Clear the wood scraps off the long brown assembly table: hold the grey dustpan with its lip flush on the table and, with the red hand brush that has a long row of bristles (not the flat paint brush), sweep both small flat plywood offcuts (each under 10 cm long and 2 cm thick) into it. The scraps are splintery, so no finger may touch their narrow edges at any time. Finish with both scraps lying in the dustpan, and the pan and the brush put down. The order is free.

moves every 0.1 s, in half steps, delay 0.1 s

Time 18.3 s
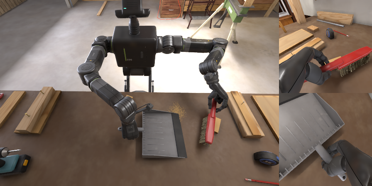C551 R482662325488588546522548415000t515542621i522556623m506551621r490544555l478542551e426612380 L591648348477586455414505551016t516467623i523434625m506437624r490457556l478458551e621621449

L558476510500466500500
Rt499517493i499486495m500496498 L567488509500464500500
L568494507498462499500
L564496508498466499500
L549494506498472499500
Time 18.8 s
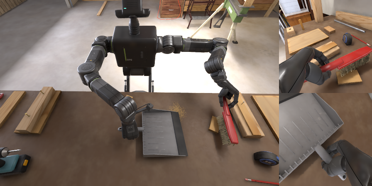C551 R482662325488588546522548415000t514541621i524556623m506550620r490544555l478542551e426612380 L606645349491586450403504525016t516467623i523434625m506437624r490457556l478458551e621620449

L534494507498480499500
L516496504498490499500
L505496504
hold
hold
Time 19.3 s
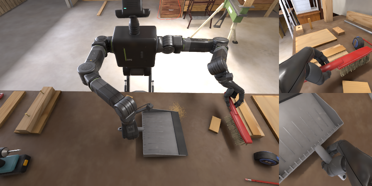C551 R482662325488588546522548415000t514541621i524556623m506550620r490544555l478542551e426612380 L613645350497586450401504513016t516467623i523434625m506437624r490457556l478458551e621619449

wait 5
L498512523498498499500
L495528541
L478536550e497562529
L456526541497500497500t502473488e498526516
L425514522497502497500
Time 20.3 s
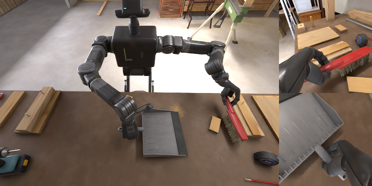C551 R482662325488588546522548415000t514541621i524556623m506550620r490544555l478542551e426612380 L612650356497586449401504513016t516467623i523434625m506437624r490457556l478458551e621629453

L399502506498504499500
Rt500518493 L374494498500508500500
L355494497500510500500
L334496497500512500500e432332372
L317496495499514502500e399356351
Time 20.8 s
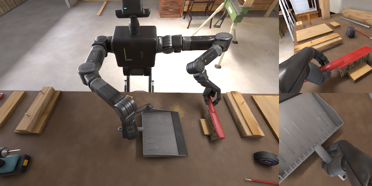C551 R482662325488588546522548415000t514541622i524556623m506550620r490544555l478542551e426612380 L587652358497586449402507517016t516467623i523434625m506437624r490457556l478458551e619605441

L318494493499514502500e383394353
L335488493499514502500e380422380
L356484495499514502500e399464402
R505494504500500496500 L402488498e439494437
L457494500
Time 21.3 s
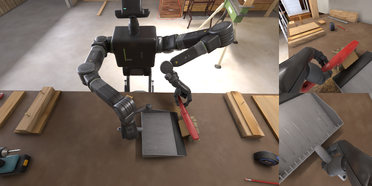C551 R481662325487588546522548415000t514541622i524556623m506549620r490544555l478542551e426612380 L546650356493586449404508526018t520467623i522432625m506437624r490457556l478458551e591579408

L500482500
L518464503499502502500
L543460506499508502500
L568470507497516501500
R497496503 L590484507497522501500t499474488
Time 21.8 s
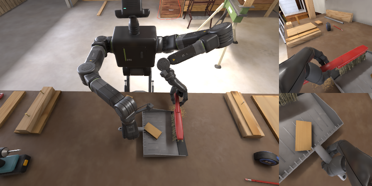C551 R482661325488588546522548415000t515541622i524556623m506549620r490544555l478542551e427611380 L544646356490586451405506530016t517466623i523433626m506436625r490457556l478458551e593580410

Rt501519492 L600490509498524499500
L595494509498522499500
L587496508498522499500
L566496507498516499500
R496496500 L547496506498512499500
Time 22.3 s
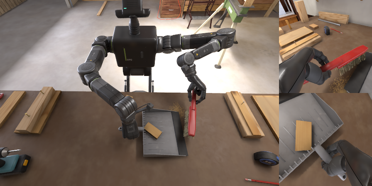C551 R482661325488588546522547415000t515541622i524556623m506549620r490544555l478542551e426612380 L567644357480586454412505548016t517466623i523433626m506436625r490457556l478458551e617602438

L524496505
hold
hold
hold
R483488504500500494500 L498496506497508501500
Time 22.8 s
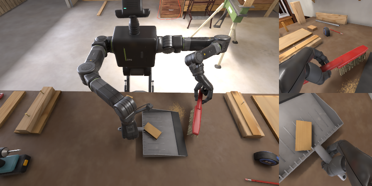C551 R482661325488588546522548415000t515541622i524556623m506549620r490544555l478542551e426612380 L573644358477586455415505553016t517466623i523433626m506436625r490457556l478458551e621614446

R464480505500502489500 L499496508497516501500
R437474508499504487500 L499496513497526501500
R421476510501506487500 L496494516497532501500
R406482508501508492500 L496496516497536503500e496576543
R402488509500510496500 L496496516497540503500e492570542
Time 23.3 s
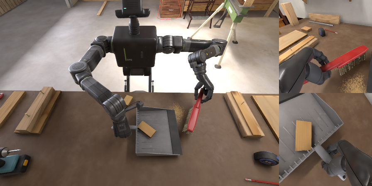C551 R472658326494589546523546414000t515541622i524556623m506549620r490544555l478542551e414611381 L573644360470586459424505565016t517466623i523433626m506436625r490457556l478458551e621625452

R399492510499510497500 L494498515497540503500e489560534
R399494510501510498500 L488496515497540503500e489548523
R399494512501512496500 L477494510497540503500e491530512
R400494514501512496500 L469496507497540501500
R400494521499512497500 L460496504497540501500
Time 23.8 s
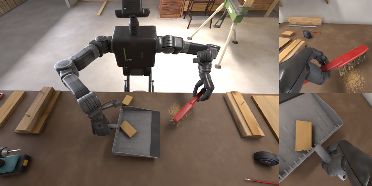C551 R448657328499588547516546413000t515541622i524556623m506549620r490544555l478542551e394611387 L570644363456585470450505587016t517466623i523433626m506436625r490457556l478458551e620637459

R402494526499512497500 L452496501499540502500
R402496530499514497500 L442496499499540502500
R405496534501516498500 L437496497499540502500
R406498538501516498500 L431498495499540502500
R409496542501516498500 L429496494499538502500
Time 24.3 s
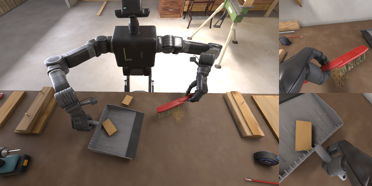C551 R424656334505589546505546411000t515541622i524556623m506549620r490544555l478542551e376612398 L558644363449585487483505598016t517466623i523433626m506436625r490457556l478458551e621632455

R412498545501516498500 L424496496499538502500
R416498549500518500500 L417496498499540502500
R423500554500518500500 L409496503499538502500e483400440
R425500559500518500500t501518493i497486494 L399496510499536502500e474404434
R428502562502518501500 L391496520499532502500e469416432
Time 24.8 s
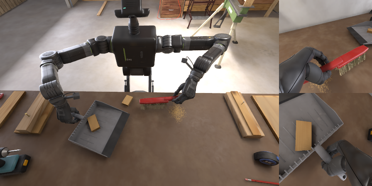C551 R403657345511588545492546412000t515541622i524556623m506549620r490544555l478542551e362614413 L538644362448585505517505598016t517466623i523433626m506436625r490457556l478458551e620610444

R434502564502520501500 L390496528499526502500e461426431
R439502562502518501500 L389496536499520502500
R446502556502516501500 L392498539499516504500
R461506545502514501500 L391496541499514504500
R477510532501510503500 L392498539501512503500
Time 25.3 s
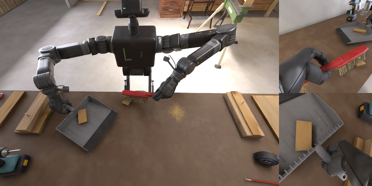C551 R387658359516588545477547415000t515541622i523555623m506549620r490544555l478542551e352616430 L511644369450585516538505592016t517466623i523433626m506436625r490457556l478458551e609589427

R488510521501506503500 L392498539501514503500t498474488e414430434
R492508516502504501500 L393498542501514503500e419458432
R496504509 L399498540501514503500e434494427
R502500505498502499500 L406496536501512503500e440510429
L427496527499508502500e452520441
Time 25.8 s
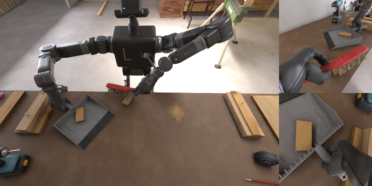C551 R383661365517587546471549418000t515541622i523555623m506549620r490544555l478542551e350617435 L485645379453585522549505587016t516466623i523433626m506436625r490457556l478458551e590575410

R504494501 L449494521499506504500e470524456
L474496511e487522473
L493496506e495512490
Le501508498
L503496503501500503500
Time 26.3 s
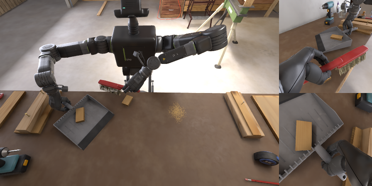C551 R383661365517588545470548418000t515541622i523555623m506549620r490544555l478542551e350617435 L472645383453585524553505585016t516466623i523433626m506436625r490457556l478458551e582579400

hold
hold
hold
L504496501502500501500
R504496501 L508498501
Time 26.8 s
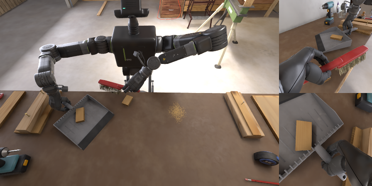C551 R383661365517588545470548418000t515541622i523555623m506549620r490544555l478542551e350617435 L473644383453585524553505585016t516466623i523433626m506436625r490457556l478458551e583579400

hold
hold
R504494501
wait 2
L504518501499500502500
L510536502497498501500
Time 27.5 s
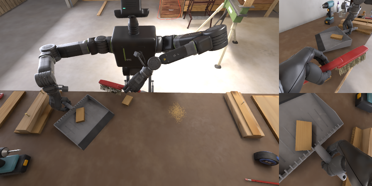C551 R383661365517588545470548418000t515541622i523555623m506549620r490544555l478542551e350617435 L473645383453585525553504585016t516466623i523433626m506436625r490457556l478458551e583579401

L533540492
L561526481497496501500
L584512471499496502500e564512551
L591502471499496502500
L592496467499496502500
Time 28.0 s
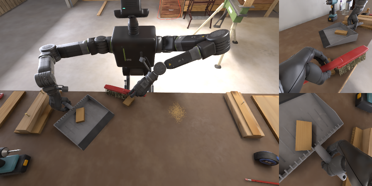C551 R383661365517588545470548418000t515541622i523555623m506549620r490544555l478542551e350617435 L483652379453585523551505586017t516466623i523433626m506436625r490457556l478458551e591585403

L592496467500496500500e547492566
L589496464502494501500e554520560
L583498464502490501500e552544548
L557498460500480500500e523512528
L528496457500468500500e489472506
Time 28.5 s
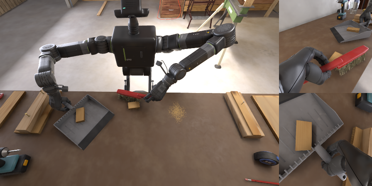C551 R383662365517588545470548418000t515541622i523555623m506549620r490544555l478542551e350617435 L505652370451585520546505588017t516466623i523433626m506436625r490457556l478458551e605588419

L502496458500462500500e478474485
L495498459500458500500
L494498461499458502500
L498496461499458502500
L499494463499458504500
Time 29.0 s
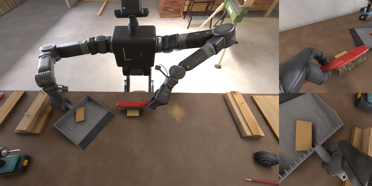C551 R383661365517588545470548418000t515541622i523555623m506549620r490544555l478542551e350617435 L507653359449586505517505598017t516466623i523433625m506436625r490457556l478458551e602587416

L499494463499458502500
R501496503 L500496466499458502500
L503496460499458502500
L507496460499458502500
L513496456499460502500
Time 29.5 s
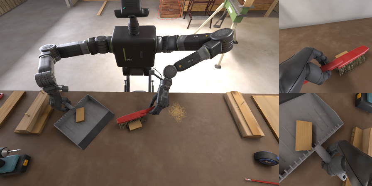C551 R383661365517588545470548418000t515541622i523555623m506549620r490544555l478542551e350617435 L507652348450585486482505598017t516466623i523433625m506436625r490457556l478458551e597587407

L521496452497460501500
R506494502496500499500 L527496446497460501500
R518484498496500494500 L542496437500462500500
R536472495493500491500 L554498433500466500500
R561472492493502491500e509486478 L564496430497472501500
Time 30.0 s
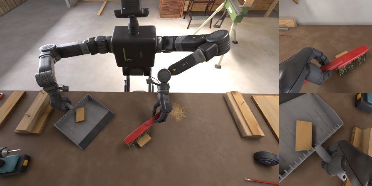C551 R384661365517588544470548417000t515541622i523555623m506549620r490544555l478542551e350617435 L513652335457585470450505587017t516466623i523433625m506436625r490457556l478458551e589586401

R581480491 L567496434497480501500
R592490491497506497500 L569496439497488501500
R594494492499506497500 L567496445497494501500
R595496492499506497500 L556496455497496501500
R594496492499506497500 L542494469
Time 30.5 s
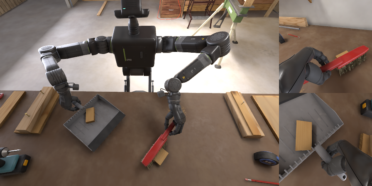C551 R403658362522588542469547417000t515541622i523555623m506549620r490544555l478542551e354614426 L529652318462585464437505578017t516466623i523433625m506436625r490457556l478458551e590588401

R594496492498506499500 L520478486
R594498492498506499500 L505462498
R595498492499506497500e545484440 L513454488
R594498492499508497500e549488440 L535460466498502499500
R590496490e553490441 L558474445498504499500
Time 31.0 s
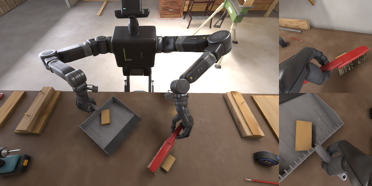C551 R426658359523588541465547419000t515541622i523555623m506549620r490544555l478542551e363612411 L535647313463585463437505577017t516466623i523433625m506436625r490457556l478458551e592587403

R583500492498506499500e553496446 L570488435497506501500
R565504493500504500500e544492459 L574496432
R546510497500504500500e539500466 L568496436497504501500
R530512499502502501500 L551494451t500474488m500513494
R523512501501502503500 L535494466497502501500
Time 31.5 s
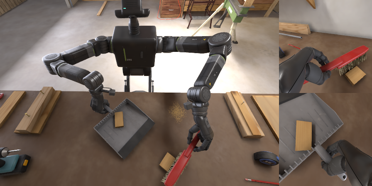C551 R445659357524588541461547421000t515541622i523555623m506549620r490544555l478542551e375610399 L551645297461585465440505579017t516466623i523433625m506436625r490457556l478458551e593590402

R513506501 L517492485
L506496496
hold
hold
hold
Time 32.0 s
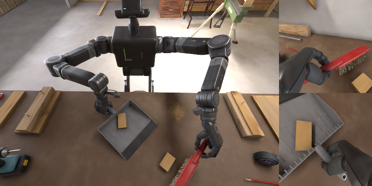C551 R448661357522588542459548422000t515541622i523555623m506549620r490544555l478542551e379611396 L556645292461585465440506580017t516466623i523433625m507436625r490457556l478458551e592591401

R499496502
hold
R497496501 L497494503
hold
hold
L497494503
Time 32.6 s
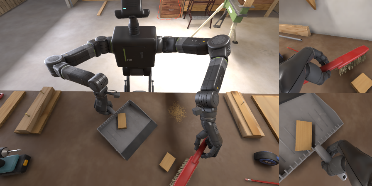C551 R448661357522588542459548422000t515541622i523555623m506549620r490544555l478542551e379611396 L555645292461585465440506580017t516466623i523433625m507436625r490457556l478458551e592591401

hold
hold
L498514506501502503500
L493532512502502505500
L479542532502504505500
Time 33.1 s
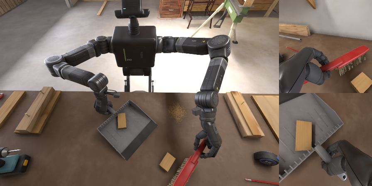C551 R448661357522588542459548422000t515541622i523555623m506549620r490544555l478542551e379611396 L555646293460585466441505580017t516466623i523433625m507436624r490457556l478458551e592591400

L459532555500504504500e519512512
L432516585500504504500e524502522
L409502612499506502500e520492525
L378496641499508502500e508484518
R497496503 L360494660499510502500e493480506
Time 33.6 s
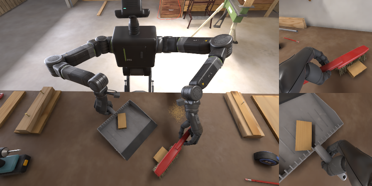C551 R448661357522588542459548422000t515541622i523555623m506549620r490544555l478542551e379611396 L540653311457585468444503582017t516466623i523433625m507436625r490457556l478458551e596593404

L358488659499510502500t501473488i500511497m499513494e473468492
Rt499518493 L372482645500510500500e459466480
L415488596
L462494543t495473487i499514496m499511495
L503480497t499473488i499511497
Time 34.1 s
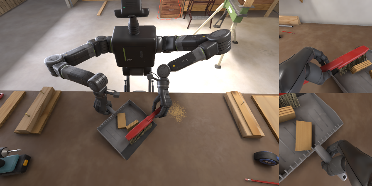C551 R447661357522588542459548422000t515541622i523555623m506549620r490544555l478542551e379610397 L512650343455584470448503586016t517466623i524433626m506437624r490457556l478458551e591586403

L523462481
L546460460499498502500
L568476441499494502500
L584490423499490502500
L587496420499490502500
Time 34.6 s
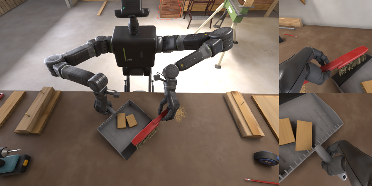C551 R448661357522588542459548422000t515541622i523555623m506549620r490544555l478542551e379611397 L522645333456585470447502584017t516466623i524433626m505437624r490457556l478458551e595585407

L586496422498490499500
L581496431498492499500e512520503
L562494445497494501500e507518498
L545494462497494501500e505514498
L523494481
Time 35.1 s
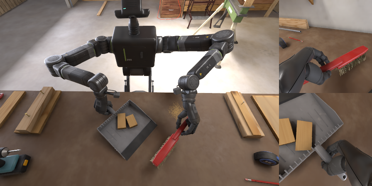C551 R448661357522588542459548422000t515541622i523555623m506549620r490544555l478542551e378611396 L541645316458585468441501581017t516466623i524433626m505437624r490457556l478458551e599589409

hold
hold
hold
R499498502497500497500 L499506502
R499500502 L499516502500500500500
L499526504
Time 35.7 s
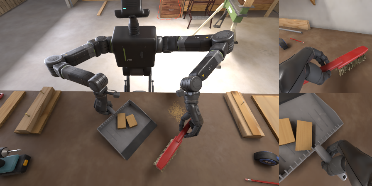C551 R448661357522588542459548422000t515541622i523555623m506549620r490544555l478542551e378611397 L543645314459585467440502580017t516466623i524433626m505437624r490457556l478458551e599590409

R499500502497500497500 L499526504499500497500
L499528504
R499500504497500497500 L499522504
L499512504500500500500
hold
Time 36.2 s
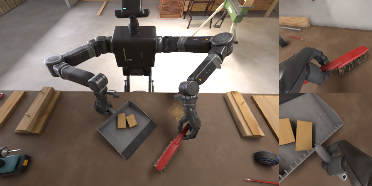C551 R448662357523588541459547422000t515541622i523555623m506549620r490544555l478542551e378611397 L543653314460586467440503580017t516466623i524433626m505437624r490457556l478458551e599592407

hold
R499498502500500500500t499514494i498490496m500498499 Lt501480492i499509498m500510496
Rt500505498i499497499m500499500 Lt500493498i499503499m500503499
Rt500499500i500501500m500501500 Lt500501500i500499500m500499500
R497496501t500499500m500501500 Lt500501500i500499500m500499500
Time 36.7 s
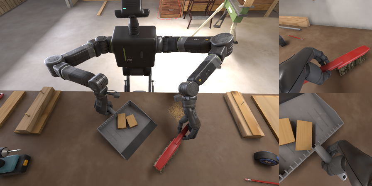C551 R448663357522588542459547422000t515540622i523556623m506549621r490544555l478542551e378611397 L543653314460586467440503580017t516467623i524433626m505436625r490457556l478458551e598593407

Rt500499500i500501500m500502500 Lt500501500i500498500m500498500
Rt500498500i500501500m500503500 Lt500501500i500498500m500498500
Rt499494500i500506500m500509501r500499501l500499501 Lt500507500i500495500m500495500r500501501l500501501
Rt499485501i501515501m500516503r500500503l500500503 L499498502t499513501i500491500m500490501r500501502l500502504
Rt500486502m500516504r500499504l500499503 Li500494500m501492501r500502506l500501503
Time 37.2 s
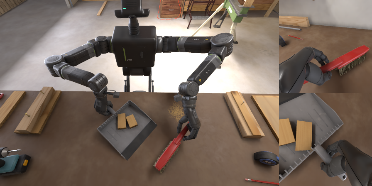C551 R448662357523588541459547422006t515536622i523560624m506554621r490543556l478541551e378611397 L543653314460586467440503580025t516471623i524429626m505432625r490457556l478459551e599593407

Ri500507501m500511503r500498508l501498506 Li500498499r500501504l501501505
Ri500500501r500498505 Li500501500
Rt500499500m500502501r500500505l500500503 Lt500501500r500502503l501501504
R499496502t500498500i500501500m500503500r500499505l500500502 L499494502t500502500i500499500m500498500r500502503l500500502
R496480494t500496500i500503500m500505500 L499480502t500504500i500497500m500496500r500501503l500500503
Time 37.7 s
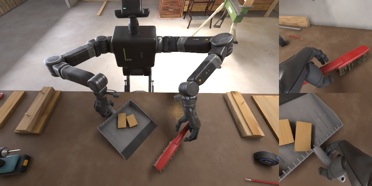C551 R448662357523588541460547422034t515522624i524572625m506571625r490541563l478539558e378611397 L543653314460586467440503580043t515482624i524424626m506424626r490460562l479461558e598593407

R491460486t500498500i500502500m500502500r500499504 L499464502t500502500i500498500m500498500
R486442480t500494500i500506500m500506500r500499500 L498444506500500500500t500507500i500494500m500494500r500499501l500500501
R486432482t500498500i500503500m500502500r500500499 L498432510t500502500i500498500m500498500r500499501
R489420489t500493500i500507500m500507500r500500498 L499426523t500507500i500494500m500494500l500500499
R495412502t500498500i500502500m500502500 L499426536t500502500i500498500m500498500
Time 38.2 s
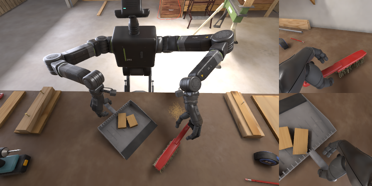C551 R446653353523588541460547422046t515517624i524578625m506577625r490540567l478539559e378607397 L543644315460586467440502580054t515488624i524418625m506418626r490460565l478461560e599589409

R496404516t500493500i500506500m500506500 L498428549t500507500i500493500m500494500
R497406525t500498500i500501500m500502500e502452511 L499434551t500502500i500498500m500498500e517488534
R495420524t500493500i500506500m500506500e499448519 L498448542t500507500i500494500m500493500
R496442520t500489500i500510500m500510500e500456517 L499464530t500507500i500494500m500493500
R498470510i500510500m500510500e500474511 L498480516
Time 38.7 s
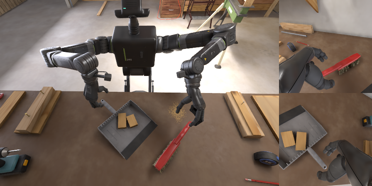C551 R444631356523588541460547422058t515510624i524583625m506584625r490540566l478539559e380596399 L543628325460586467440503580067t515494625i524412626m506412626r490460566l478461559e602584417

R499488504e500486506
Re500500500
hold
hold
hold
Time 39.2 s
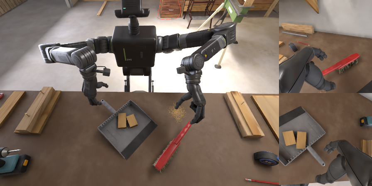C551 R444628357523588541460547422078t515500624i524593626m506593625r490540566l478539559e380593401 L542626326460586468440502580078t515500625i524407626m507406626r490460566l478461559e603584419

hold
hold
hold
hold
hold
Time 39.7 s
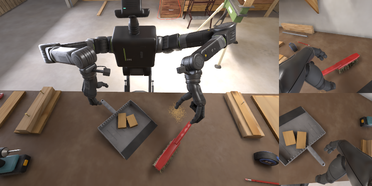C551 R444628357523588541460547422078t515500624i524593626m506593625r490540566l478539559e380593401 L542626327460586468440502580078t515500625i524407626m507406626r490460566l478461559e603584419

hold
hold
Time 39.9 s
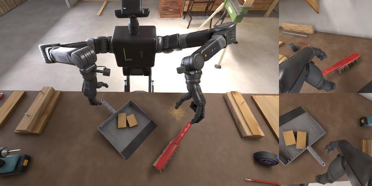C551 R444628357523588541460547422078t515500624i524593626m506593625r490540566l478539559e380593401 L542626326460586468440502580078t515500625i524407626m507406626r490460566l478461559e603584419

hold
hold
hold
hold
hold
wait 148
done
